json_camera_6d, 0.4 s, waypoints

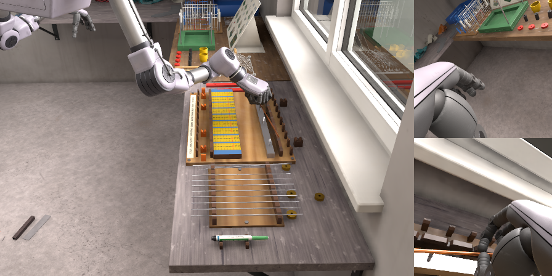R 196 -121 1436, 19 78 60, 93 5 -36, 0, tips 15 39 108, 21 51 109, 5 44 64, -12 42 57, -28 40 52. L -583 -501 1843, 1 85 53, -49 47 -73, 96, tips 15 12 123, 26 -105 124, 5 -106 125, -16 -106 122, -40 -102 103. Base. Camera 743, -1 -85 -53
{"right": {"position": [0.196, -0.121, 1.436], "rotation": [0.306, -0.630, 0.714, 0.932, 0.046, -0.358], "gripper": 0.000, "thumb": [0.015, 0.039, 0.108], "index": [0.021, 0.051, 0.109], "middle": [0.005, 0.044, 0.064], "ring": [-0.012, 0.042, 0.057], "little": [-0.028, 0.040, 0.052]}, "left": {"position": [-0.583, -0.501, 1.843], "rotation": [0.872, 0.253, -0.419, -0.489, 0.471, -0.734], "gripper": 0.096, "thumb": [0.015, 0.012, 0.123], "index": [0.026, -0.105, 0.124], "middle": [0.005, -0.106, 0.125], "ring": [-0.016, -0.106, 0.122], "little": [-0.040, -0.102, 0.103]}, "base": [0.000, 0.000, 0.000]}

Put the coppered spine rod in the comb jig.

{"right": {"position": [0.119, -0.119, 1.436], "rotation": [0.339, -0.645, 0.685, 0.904, 0.021, -0.428], "gripper": 0.000, "thumb": [0.017, 0.042, 0.107], "index": [0.020, 0.047, 0.107], "middle": [0.005, 0.044, 0.065], "ring": [-0.012, 0.042, 0.057], "little": [-0.027, 0.040, 0.052]}, "left": {"position": [-0.583, -0.501, 1.843], "rotation": [0.872, 0.253, -0.419, -0.489, 0.471, -0.734], "gripper": 0.096, "thumb": [0.015, 0.012, 0.123], "index": [0.026, -0.105, 0.124], "middle": [0.005, -0.106, 0.125], "ring": [-0.016, -0.106, 0.122], "little": [-0.040, -0.102, 0.103]}, "base": [0.000, 0.000, 0.000]}
